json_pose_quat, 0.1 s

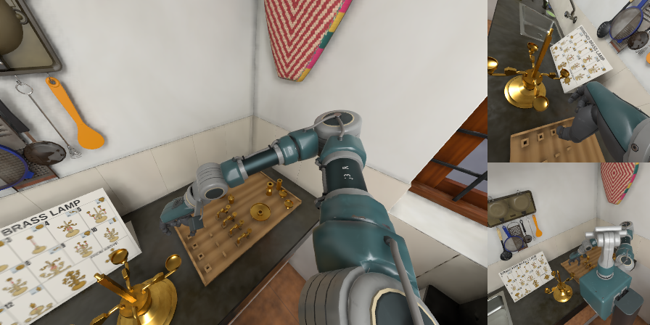R 440 -76 231, -2 8 -100, 63 77 5, 36, tips 15 12 124, 15 82 125, 6 44 73, -10 39 62, -21 39 58. Base. Head -40 38. Camera 119 -59 701, 60 -51 -62, -64 -77 0
{"arm": {"position": [0.440, -0.076, 0.231], "rotation": [0.021, -0.334, -0.942, -0.034], "gripper": 0.036, "thumb": [0.015, 0.012, 0.124], "index": [0.015, 0.082, 0.125], "middle": [0.006, 0.044, 0.073], "ring": [-0.010, 0.039, 0.062], "little": [-0.021, 0.039, 0.058]}, "base": [0.000, 0.000, 0.000], "head": [-0.697, 0.661]}

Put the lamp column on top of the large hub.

{"arm": {"position": [0.477, -0.138, 0.228], "rotation": [0.046, -0.454, -0.888, -0.048], "thumb": [0.014, 0.011, 0.124], "ring": [-0.010, 0.039, 0.064], "little": [-0.021, 0.040, 0.058]}}
